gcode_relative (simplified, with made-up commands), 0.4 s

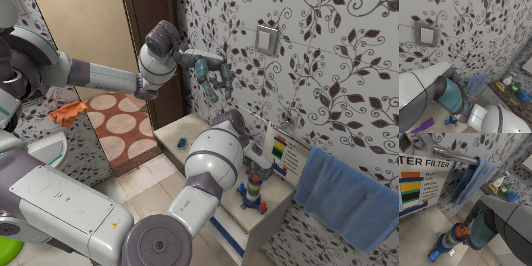R 777 -222 942, 1 0 -100, 70 -71 1, 9, tips 13 37 152, 24 78 153, 9 55 79. L 658 -126 1261, 8 -76 -64, -99 -11 0, 9, tips 22 -37 154, 24 -79 155, 9 -55 92. Base. Camera 455 -674 1616, 18 73 -66, 96 -26 -3

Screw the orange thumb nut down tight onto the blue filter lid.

T1 G91 G1 X-0.8 Y-0.2 Z-0.2 A0.3 B0.0 C-16.1 S0.0
T1 M100 (thumb) -2.5 -5.1 2.8
T1 M100 (index) -0.9 3.5 1.9
M100 (base) -0.1 0.0 0.0
